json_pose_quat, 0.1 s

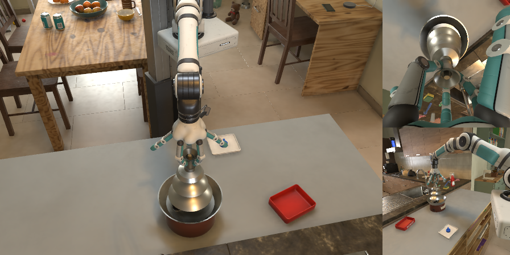R 687 -372 315, 8 -4 -100, 88 -48 9, 32, tips 0 -23 147, 113 -37 129, 14 19 147, -14 20 146, -112 -36 130. Base. Camera 1313 -745 1096, -64 38 -67, 52 85 0
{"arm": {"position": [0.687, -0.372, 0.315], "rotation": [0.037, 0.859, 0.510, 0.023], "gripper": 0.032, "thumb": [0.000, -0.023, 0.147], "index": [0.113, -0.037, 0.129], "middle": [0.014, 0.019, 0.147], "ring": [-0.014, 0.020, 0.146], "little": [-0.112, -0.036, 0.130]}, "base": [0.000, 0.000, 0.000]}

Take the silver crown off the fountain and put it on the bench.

{"arm": {"rotation": [0.037, 0.858, 0.511, 0.023], "gripper": 0.013, "thumb": [0.000, 0.009, 0.123], "index": [0.107, -0.035, 0.134], "middle": [-0.004, -0.006, 0.127], "ring": [0.003, -0.004, 0.128], "little": [-0.106, -0.035, 0.135]}}
